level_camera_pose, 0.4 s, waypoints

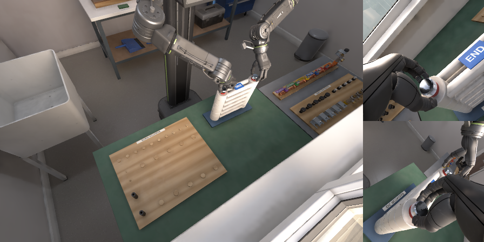R 212 611 578, -1 100 -1, 76 1 66, 23, tips 12 21 104, 20 56 105, 5 56 105, -8 33 52, -17 33 47. L 391 613 674, -1 100 0, -42 -1 91, 37, tips 12 -15 105, 20 -64 106, 5 -64 105, -8 -33 56, -18 -33 50. Base. Camera 1642, 2 84 54, 100 -2 0
R553653394499600499576501566023t500500500i500500500m500500500r500500500l500500500 L598653418499600500458499591037t500500500i500500500m500500500r500500500l500500500 B500500500

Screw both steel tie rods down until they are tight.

R553653394499600500598501520007t504525491i498487496m499486494r500500497l500501497 Lt500499499i500500499m500499500
